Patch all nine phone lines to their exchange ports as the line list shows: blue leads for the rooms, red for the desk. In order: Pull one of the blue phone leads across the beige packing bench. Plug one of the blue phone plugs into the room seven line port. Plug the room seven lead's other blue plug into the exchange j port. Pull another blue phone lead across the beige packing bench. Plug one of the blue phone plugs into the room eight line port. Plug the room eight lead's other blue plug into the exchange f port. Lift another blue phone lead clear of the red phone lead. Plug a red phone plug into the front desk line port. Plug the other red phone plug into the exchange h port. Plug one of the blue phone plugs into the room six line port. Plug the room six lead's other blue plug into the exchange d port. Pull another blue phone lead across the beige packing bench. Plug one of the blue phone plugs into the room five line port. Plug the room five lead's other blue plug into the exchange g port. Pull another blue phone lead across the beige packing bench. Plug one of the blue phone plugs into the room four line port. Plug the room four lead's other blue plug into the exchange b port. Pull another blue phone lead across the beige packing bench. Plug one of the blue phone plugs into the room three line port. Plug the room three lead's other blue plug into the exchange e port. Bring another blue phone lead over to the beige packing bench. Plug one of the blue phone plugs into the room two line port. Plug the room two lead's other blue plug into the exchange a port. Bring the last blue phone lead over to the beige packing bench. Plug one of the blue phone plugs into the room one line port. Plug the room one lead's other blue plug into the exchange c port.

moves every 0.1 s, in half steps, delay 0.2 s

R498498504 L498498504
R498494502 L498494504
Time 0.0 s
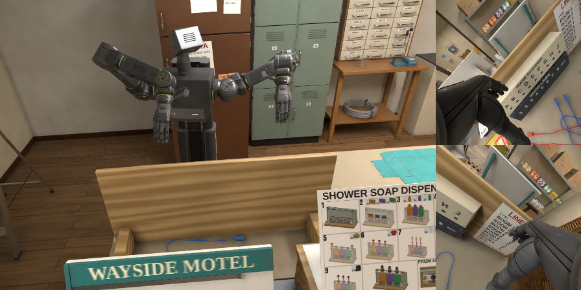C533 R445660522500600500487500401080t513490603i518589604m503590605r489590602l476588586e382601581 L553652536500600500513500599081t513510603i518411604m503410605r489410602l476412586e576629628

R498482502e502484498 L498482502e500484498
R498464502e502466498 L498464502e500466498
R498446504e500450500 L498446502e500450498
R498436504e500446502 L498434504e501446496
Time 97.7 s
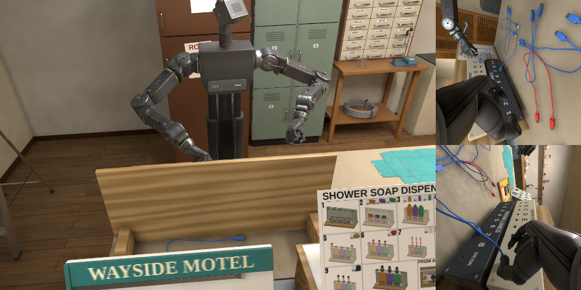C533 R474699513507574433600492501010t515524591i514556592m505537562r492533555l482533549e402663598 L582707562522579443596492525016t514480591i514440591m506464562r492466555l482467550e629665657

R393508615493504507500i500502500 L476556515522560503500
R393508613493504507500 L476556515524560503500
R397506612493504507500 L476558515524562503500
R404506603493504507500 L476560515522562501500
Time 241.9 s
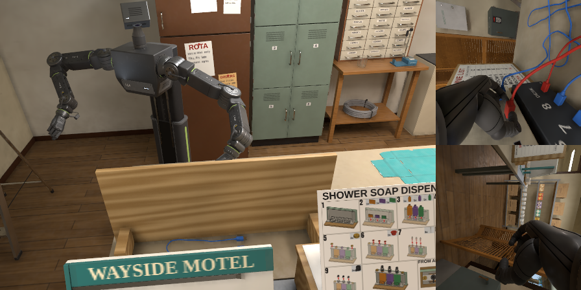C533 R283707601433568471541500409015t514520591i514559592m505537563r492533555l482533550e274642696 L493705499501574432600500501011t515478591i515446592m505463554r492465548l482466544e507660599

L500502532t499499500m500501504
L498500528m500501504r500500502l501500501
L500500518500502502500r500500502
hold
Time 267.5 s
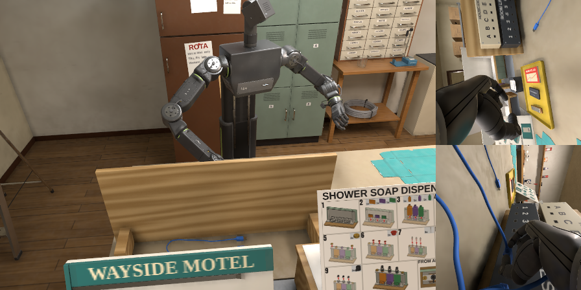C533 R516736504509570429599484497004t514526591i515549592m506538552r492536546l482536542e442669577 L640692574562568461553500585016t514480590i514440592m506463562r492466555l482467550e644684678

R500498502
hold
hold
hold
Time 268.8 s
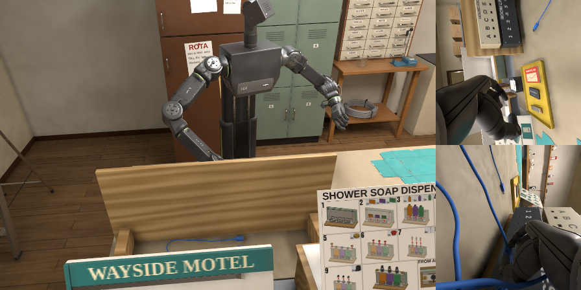C533 R516736504511572431599490505004t514526591i515549592m506538553r492536546l482536542e443665574 L640692574562568461553500585016t514480590i514440592m506463562r492466555l482467550e644684678

R499498492
R501498492
R499498492
R499498490t502515493i503486492
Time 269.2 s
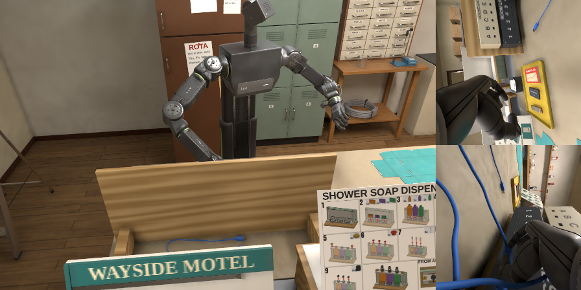C533 R517736502511572431599490505004t514526591i515549592m506538553r492536546l482536542e444666573 L640692574562568461553500585016t514480590i514440592m506463562r492466555l482467550e644684678

R500500488t502517492i503484490
R500500486t502519490i504483488
R498500502t502521488i504481486
Ri504481486
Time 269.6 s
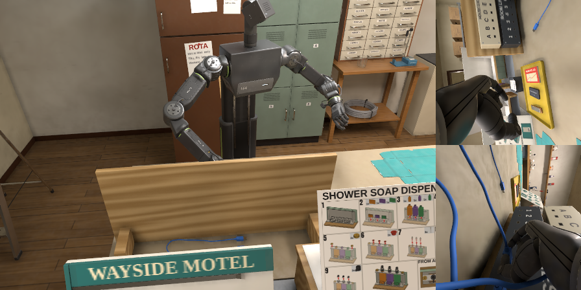C533 R517736502511572431599490505004t515526591i515549592m506538553r492536546l482536542e445666573 L640692575562568461553500585016t514480590i514440592m506463562r492466555l482467550e644684678

hold
hold
hold
hold
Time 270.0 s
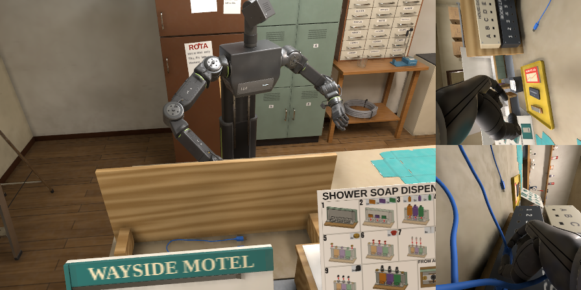C533 R517736502510572431599490505004t514526591i515549593m506538553r492536546l482536542e444666573 L640692574562568461553500585016t514480590i514440592m506463562r492466555l482467550e644684678

Rt503520489i504482487m500500501r500500501l500499501
R500498502t502513494i502490493m500499504r500500503l500498502
Rt501503498i500500497m500498506r500498506l501497504
Rt501498500i499505499m500500505l501498507
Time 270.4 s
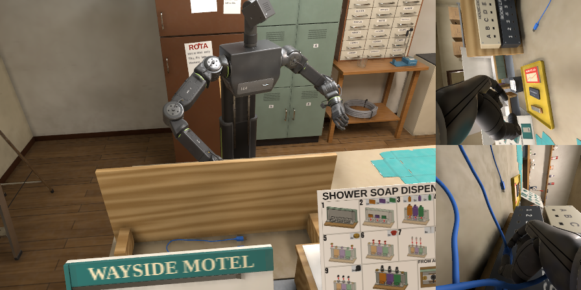C533 R517736502511572431599490505004t514526591i515549593m506538554r492536547l482535543e444666573 L640692574562568461553500585016t514480590i514440592m506463562r492466555l482467550e644684678

Rt501498500i499505499m500500505r500499503
Rt501497500i499505499m500500505r500500502l500501503
Ri499502500r500500502l500500501
Rt500499500i500500501l500500501
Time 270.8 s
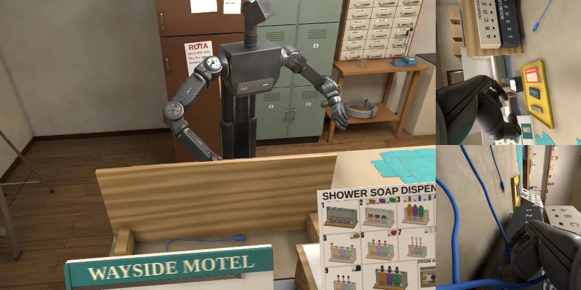C533 R517736502511572431599490505008t515525591i515554591m506537561r492534553l482533549e444666573 L640692574562568461553500585016t514480590i514440592m506463562r492466555l482467550e644684678

R499500504i500499500r500500502
R498500512t500501500i500499500
R498500518
R497502524r500499501
R497502524
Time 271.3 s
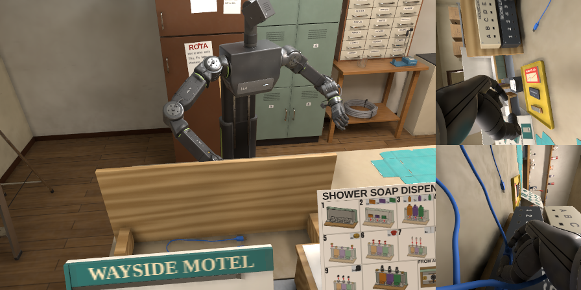C533 R517736503511572431599490505008t515524591i515555592m506536563r492534555l482533550e443665574 L640692574562568461553500585016t514480590i514440592m506463562r492466555l482467550e644684678

hold
hold
hold
Rt500504500i501495500
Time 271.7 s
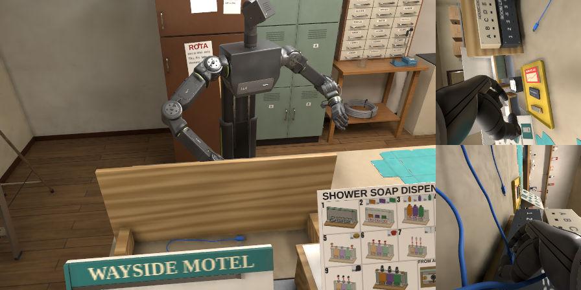C533 R516737506511572431599490505008t515525590i514555592m506536563r492533556l482533550e442665574 L640692574562568461553500585016t514480590i514440592m506463562r492466555l482467550e644684678

hold
Ri501495500
Ri500496500
Rt500501500
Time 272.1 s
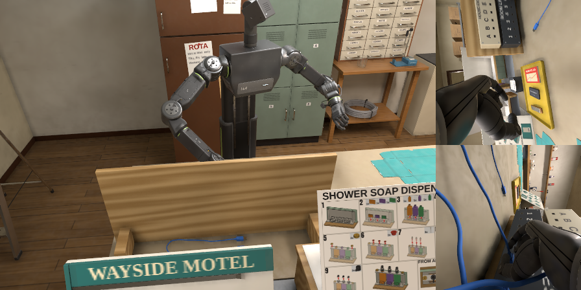C533 R516737506511572431599490505002t515528591i515550592m506536563r492533556l482533550e442665574 L640692574562568461553500585016t514480590i514440592m506463562r492466555l482467550e644684678

Rt500502500
Rt500499499i501498499
Rt500504498i501494497m500500498r500500498l500500499
R500498498t499500500i500499500m499500500r500500499l500500499
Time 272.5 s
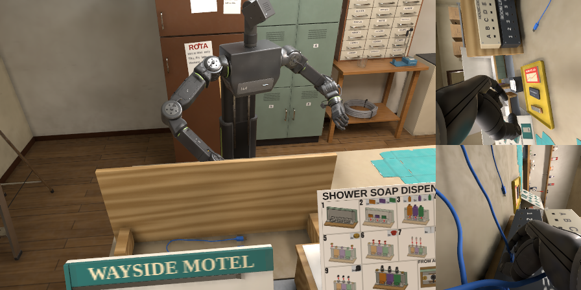C533 R516737506511572431599490505000t515530590i515547592m506536563r492533556l482533550e442665574 L640692574562568461553500585016t514480590i514440592m506463562r492466555l482467550e644684678

R499498492t500504499i500497499m500500499
R500498486t500501501i500503501m500500501r500500501l500500501
R500500482l500500501
R501500478i499504501
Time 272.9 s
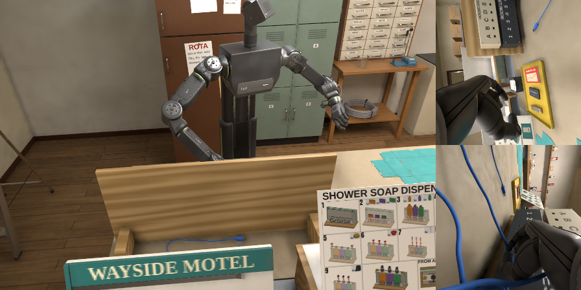C533 R516737505511572431599490505000t515531590i516545591m505536562r492533555l482533550e442665574 L640692574562568461553500585016t514480590i514440592m506463562r492466555l482467550e644684678

R503500480t499501501i499502501
R500498482
R498496484t498501500i500499500
Rt499504498i501495498m500500498r500501498l500500498
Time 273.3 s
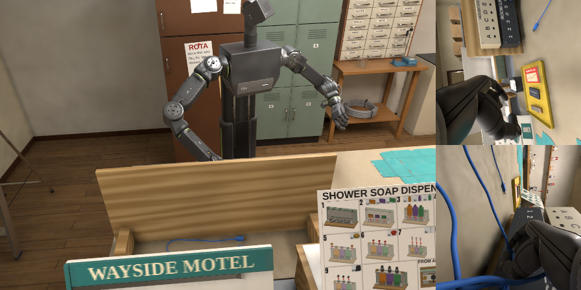C533 R517737503511572431599490505000t516532590i515549591m505536563r492533556l482533550e444666574 L640692575562568461553500585016t514480590i514440592m506463562r492466555l482467550e644684678

Rt499507496i501492496m500500497r500500497l501500498
Rt499508496i501491496
Rt499509496i502490496m500500497r500500498l501501498
Rt499510495i502489495m500500497r500500498l501500498
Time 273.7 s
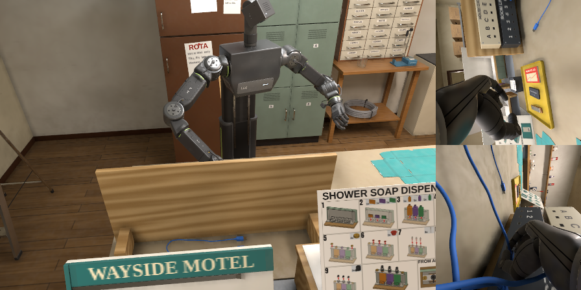C533 R517737503511572431599490506000t517533589i516548590m506536560r492534553l482533549e444666573 L640692575562568461553500585016t514480590i514440592m506463562r492466555l482467550e644684678

Rr500500498
Rt498508497i498492495m500500497r500500498l500500498
Rt498506498i499493497r500500498l500500498
Rm500500497r500500498
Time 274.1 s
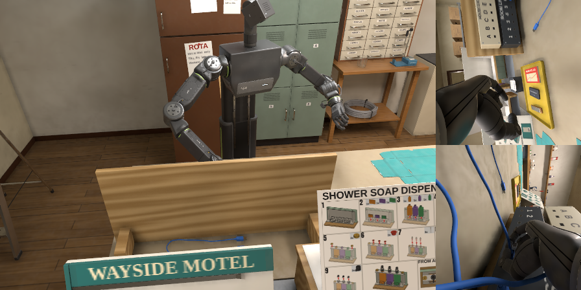C533 R517737503511572431599490505000t517534588i516546590m506536557r492534551l483533546e444667573 L640692575562568461553500585016t514480590i514440592m506463562r492466555l482467550e644684678

Rt499505498i501494498r500500498l500500498
hold
R500496488t499505499i501495498m500501499r500501498l500501499
Rm500501499
R496496485t499504499
hold
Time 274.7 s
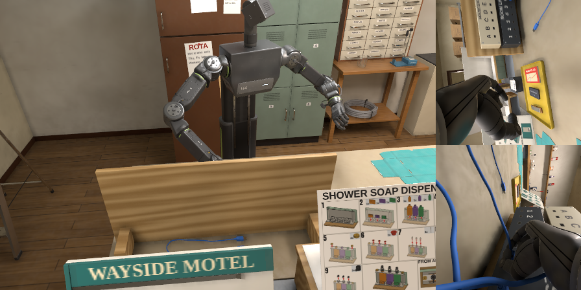C533 R517737503511572431599490506000t517534588i516546590m506537553r492534548l482534544e444667573 L640692575562568461553500585016t514480590i514440592m506463562r492466555l482467550e644684678

R496500485r499501499l500501499
R498500486
hold
R499498490
hold
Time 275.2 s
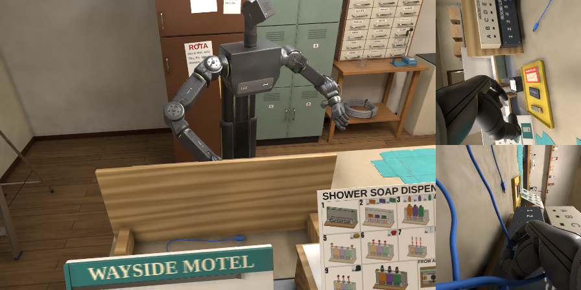C533 R517737502511572431599490505000t517534588i516546590m506537553r491535547l482535543e445667573 L640692575562568461553500585016t514480590i514440592m506463562r492466555l482467550e644684678

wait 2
R499496496r500501500
R498496502t498500500i499500500m500500503r500500501l501499502
R499490510t498494502i499506502m500498506r500499505l500499503
R497484520t498491503i499508502m500500506r500498508l501498506
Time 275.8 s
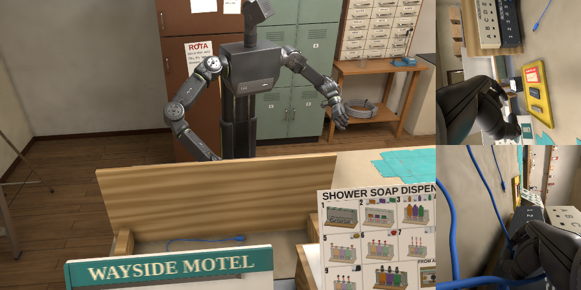C533 R517737502511572431599490505000t517533588i516546590m506537554r491536547l482535543e444667573 L640692574562568461553500585016t514480590i514440592m506463562r492466555l482467550e644684678

R496474544t498491502i499508501m500500504l500499505
R495468570m500501504l500500503
R498468596t500498500i500502500l500500502
R508476610500506500500t500498500i500502500r500500501
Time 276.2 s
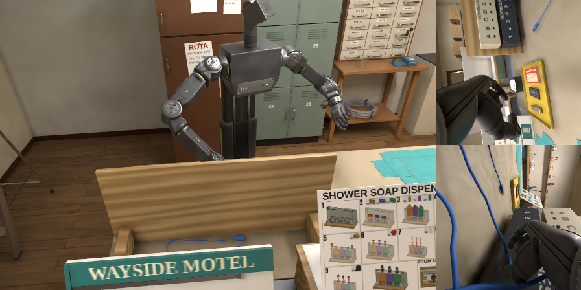C533 R516733508510572431599490505009t514524591i515555591m506537560r492534555l482533549e440661574 L640692574562568461553500585016t514480590i514440592m506463562r492466555l482467550e644684678

R550486597500522502500t500496500i499504500
R594496572499540506500
R632504543501554508500e629532420
R648508523500562512500e671552421
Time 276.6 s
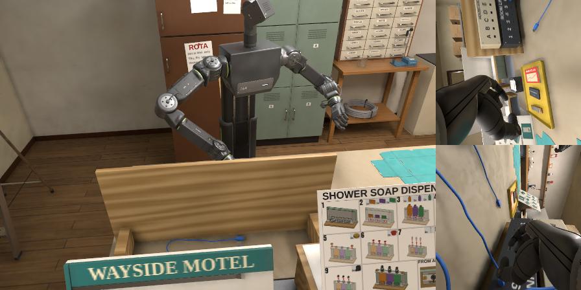C533 R523730524503571430599490494015t514520591i514559592m506537562r492534556l482533550e440657572 L640692575562568461553500585016t514480590i514440592m506463562r492466555l482467550e644684678

R658508512500566512500e702564437
R658506510498568512500e716568465
R646506510499562510500e709562492
R633510513501556508500e712518501
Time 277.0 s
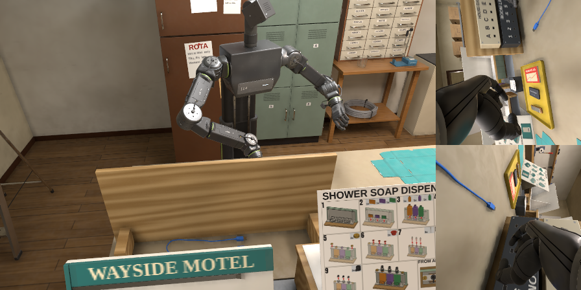C533 R548732526472571435590496457016t514520591i514559592m506537562r492534556l482533550e472666560 L640692574562568461553500585016t514480590i514440592m506463562r492466555l482467550e644684678

R618518509499548506500e715468505
R600534503498542504500e696474527
R579546498496534503500e648514555
R548548500498522500500e586542557
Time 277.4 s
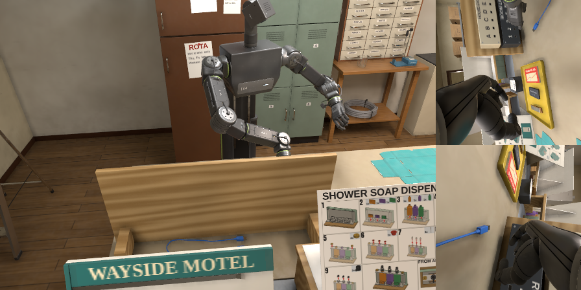C533 R568736528450569447573501432016t514520591i514559592m506537562r492534556l482533550e507666562 L641692574562568461553500585016t514480590i514440592m506463562r492466555l482467550e644684678

R520540503e539542541
R502524502
hold
hold
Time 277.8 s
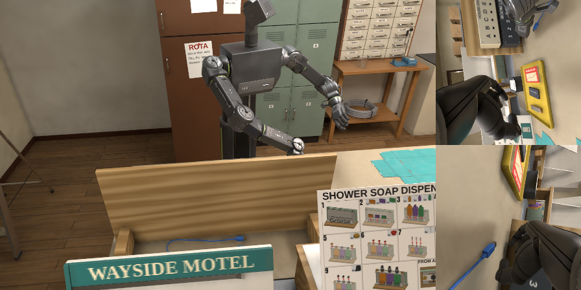C533 R574743528445568452566500425016t514520591i514559592m506537562r492534556l482533550e518672569 L640692575562568461553500585016t514480590i514440592m506463562r492466555l482467550e644684678

R500500500500500500500
hold
R498498502
R492496503 L492500499
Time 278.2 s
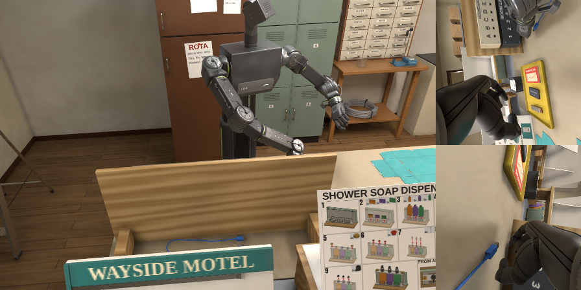C533 R575744528445568451566500425016t514520591i514559592m506537562r492534556l482533550e518673570 L641692574562568461553500585016t514480590i514440592m506463562r492466555l482467550e644684678

R479490505500496500500 L479508491500504500500
R460478511500492500500e462468463 L461520477500508500500
R427464519498486498500e453414438 L433538457500516500500
R394452527500482500500e449372427 L407552440500522500500
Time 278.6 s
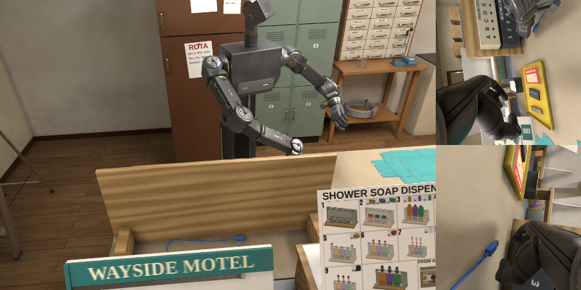C533 R572742528446568450568500427016t514520591i514559592m506537562r492534556l482533550e515671567 L638694573561568460554500584016t514480590i514440592m506463562r492466555l482467550e643686676

R365444531502482502500e442350432 L388562427500526500500
R353438532502482502500e432364449 L379566424500528500500
R347434527502482502500e408380462 L375568422498528500500
R348434519502480502500e370412476 L375568422498528500500
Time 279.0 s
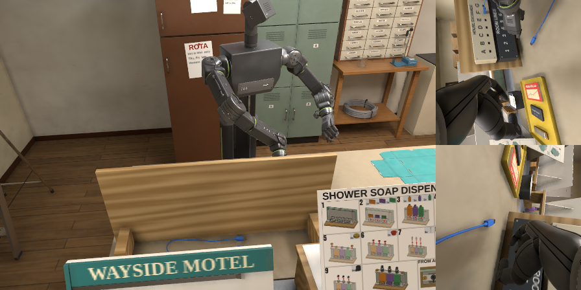C533 R553733533454568443577499436016t514520591i514559592m506537562r492534556l482533550e505649555 L621704561556568453565500576016t514480590i514440592m506463562r492466555l482467550e636695665

R352434507504478502500e319446493 L375570422500528500500
R354434494502478502500e276468518 L375570422500530500500e458522448
R355434482502478500500e253482555 L375570422500530500500e437522422
R358434474500478500500e253488592 L377572422500530502500
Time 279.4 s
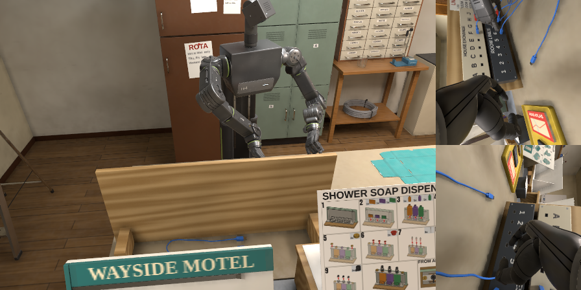C533 R528722534461568438585500447016t514520591i514559592m506537562r492534556l482533550e476637553 L600716546547568444576500564016t514480590i514440592m506463562r492466555l482467550e624701652

R363436471500478500500e268496626 L379572422500528502500
R377440472498478500500e307504643 L390576430500526502500e456502446
R404452478498484500500e363510626 L414584445500520502500e445496439
R437466486496488499500e418510590 L442588462500514500500
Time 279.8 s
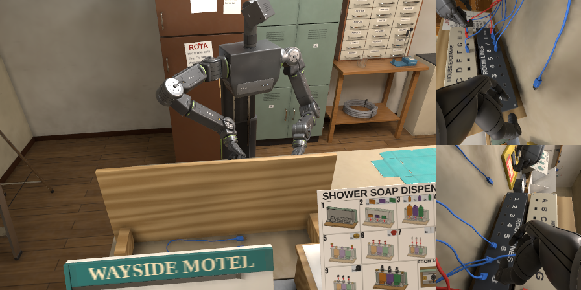C533 R504711529469569434591501458016t514520591i514559592m506537562r492534556l482533550e436635571 L579729532537568437586500551016t514480590i514440592m506463562r492466555l482467550e613704638

R469482494498494500500e462506548 L468574480500508500500
Re485504520 L489552493
L498528500500502502500
hold
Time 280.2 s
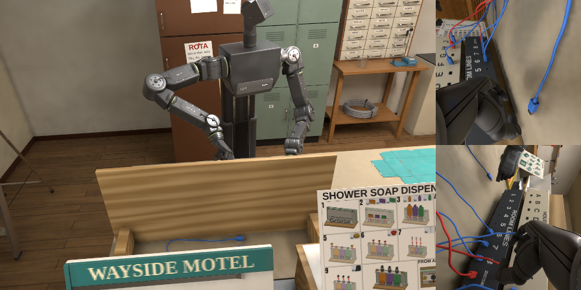C533 R496707527473568432593500463016t514520591i514559592m506537562r492534556l482533550e425636583 L571742527534568435589499546016t514480590i514440592m506463562r492466555l482467550e607703632

hold
hold
L504504501
L506512499500502500500
L509526495498504500500
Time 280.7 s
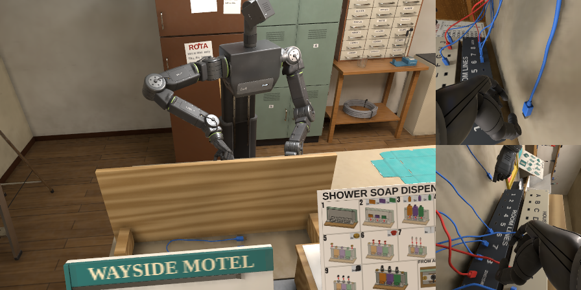C533 R496707527473568432593500463016t514520591i514559592m506537562r492534556l482533550e425637583 L571744527533568435589500545016t514480590i514440592m506463562r492466555l482467550e607703632

L511538491
L509540493500504500500
L506534497
L504524501
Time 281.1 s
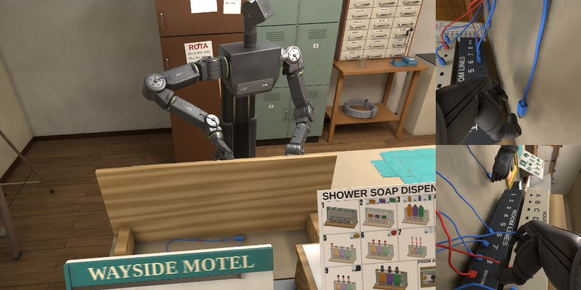C533 R496707527473568432593500463016t514520591i514559592m506537562r492534556l482533550e425637583 L572749525532568434590500544016t514480590i514440592m506463562r492466555l482467550e607702630

L502516502
hold
hold
hold
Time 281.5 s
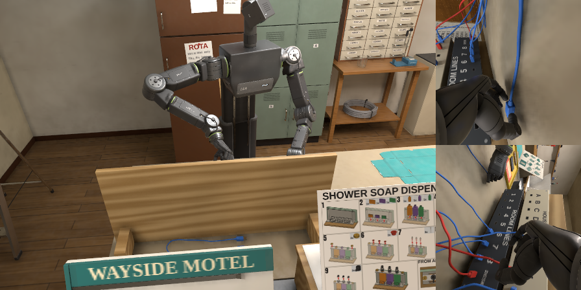C533 R496707527473568432593500463016t514520591i514559592m506537562r492534556l482533550e425637583 L572753525531568434590500543016t514480590i514440592m506463562r492466555l482467550e607702629

Lt500497500i500503500
Lt500495500i500505500
Li500505500
Li501505500
Li501505500
